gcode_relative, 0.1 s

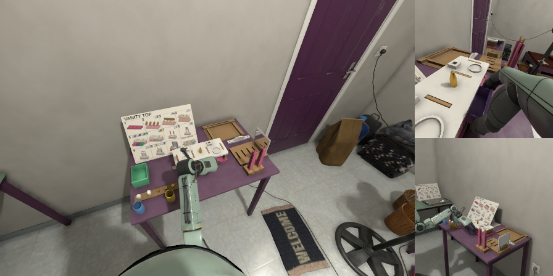R 613 -240 59, 44 -3 -90, -6 -100 1, 78, tips 20 7 149, 31 104 150, 9 104 150, -14 52 67. Base. Head -23 43. Camera 106 -33 805, 67 -29 -69, -40 -92 0

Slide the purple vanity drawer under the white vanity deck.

G91 G1 X0.0 Y0.0 Z0.0 A0.0 B0.0 C0.0 S62.5
M100 (thumb) -0.3 -10.0 1.0
M100 (index) 0.9 5.8 0.1
M100 (middle) -0.2 5.9 0.7
